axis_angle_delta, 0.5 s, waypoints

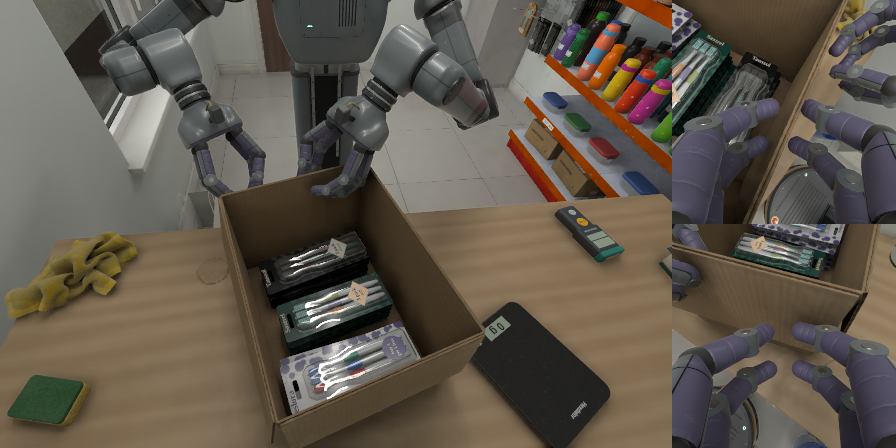R 562 -215 188, 53 38 -75, 58 -81 0, 16, tips 22 -18 176, 22 17 176, -22 17 176, -22 -17 176. L 572 -70 211, 26 -58 -77, -76 -62 21, 21, tips 22 26 176, 22 -14 176, -22 -25 176, -22 14 176. Camera 1046 -97 657, -63 8 -77, 11 99 2

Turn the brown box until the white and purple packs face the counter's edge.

right position: 1.7 -1.3 0.0; rotation: 0.14 -0.34 0.93 2.0; thumb: 0.0 0.0 0.0; index: 0.0 0.0 0.0; middle: 0.0 0.0 0.0; ring: 0.0 0.0 0.0
left position: 0.1 -1.6 0.0; rotation: 0.03 -0.01 1.00 1.8; gripper: 0.8; thumb: 0.0 -0.4 -0.1; index: 0.0 1.0 -0.3; middle: 0.0 0.7 -0.2; ring: 0.0 -1.0 -0.3
